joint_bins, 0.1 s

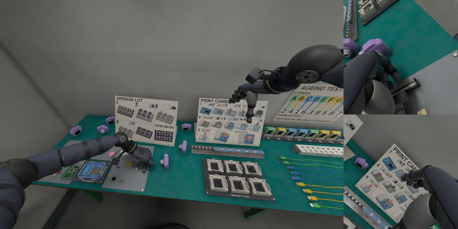R joints -4 119 20 126 94 -58 50, 451 -308 387, 0 0 -100, 100 0 0, 96, tips 15 -12 123, 21 106 124, 4 106 125, -13 107 122, -28 104 102. L joints 64 39 -94 87 109 -54 -66, 451 106 12, -10 2 -99, 19 98 0, 7, tips 17 -31 107, 18 -63 108, 6 -43 75, -10 -40 66, -21 -39 59. Torso joints 741. Base. Camera 134 -9 657, 76 -8 -65, -11 -99 0

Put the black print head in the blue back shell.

128 128 128 128 128 128 128 255 128 128 128 128 128 128 128 128 128 128 128 128 128 128 128 127 127 128 127 128 129 127 20 128 128 128 128 128 128 128 128 128 128 128 128 128 128 128 128 128 128 128
